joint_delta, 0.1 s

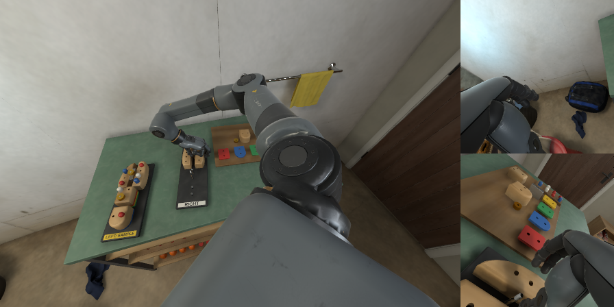R joints 67 61 -84 75 -99 102 -16, 503 -339 68, 1 -1 -100, -72 -69 0, 49, tips 17 12 123, 26 78 125, 6 78 125, -13 42 56. L joints -10 63 45 133 75 -98 20, 415 443 356, 0 0 -100, -100 0 0, 96, tips 17 13 122, 29 -106 123, 6 -107 125, -18 -107 121. Torso joints 659. Base. Head -52 50. Camera 98 -61 630, 39 -51 -77, -79 -61 0

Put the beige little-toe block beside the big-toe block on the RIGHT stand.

R524527510530513533500502t500499500i500500500m500500500r500500502
